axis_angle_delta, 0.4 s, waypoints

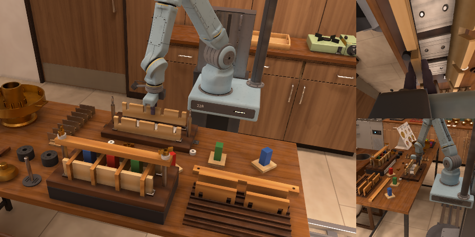R 378 -208 90, 0 1 -100, 100 0 0, 11. Base. Camera 1417 124 704, -84 -19 -51, -24 97 5

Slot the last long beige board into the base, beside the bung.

position: 0.0 0.0 -1.6; gripper: 0.0
base: 0.0 0.0 0.0
